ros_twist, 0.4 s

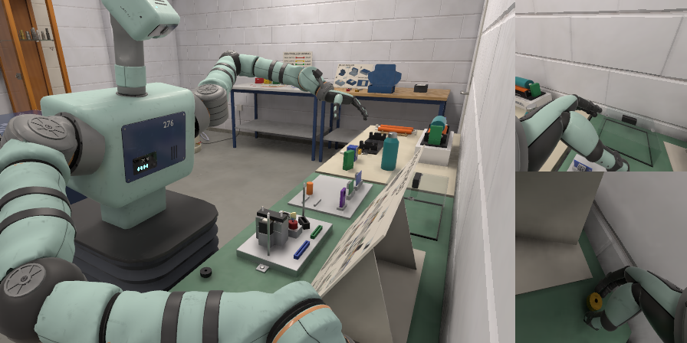R 655 -193 16, 0 1 -100, 87 50 0, 34, tips 12 16 104, 20 62 105, 5 62 105. L 408 512 263, 49 -59 -64, -77 -64 0, 81, tips 13 9 104, 18 -86 105, 4 -88 105. Base. Camera 682 -500 469, -49 80 -36, 86 52 -2

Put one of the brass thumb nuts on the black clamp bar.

right_twist: {linear: {x: 0.000, y: 0.000, z: 0.000}, angular: {x: 0.00, y: 0.00, z: 0.00}}
right_gripper: {position: 0.023}
right_thumb: {thumb_x: 0.000, thumb_y: 0.005, thumb_z: 0.000}
right_index: {index_x: 0.000, index_y: -0.012, index_z: 0.000}
right_middle: {middle_x: 0.000, middle_y: -0.012, middle_z: 0.001}
left_twist: {linear: {x: 0.000, y: 0.000, z: 0.000}, angular: {x: 0.00, y: 0.00, z: 0.00}}
left_gripper: {position: 0.081}
left_thumb: {thumb_x: 0.000, thumb_y: 0.000, thumb_z: 0.000}
left_index: {index_x: 0.000, index_y: 0.000, index_z: 0.000}
left_middle: {middle_x: 0.000, middle_y: 0.000, middle_z: 0.000}
cmd_vel: {linear: {x: 0.000, y: 0.000}, angular: {z: 0.000}}
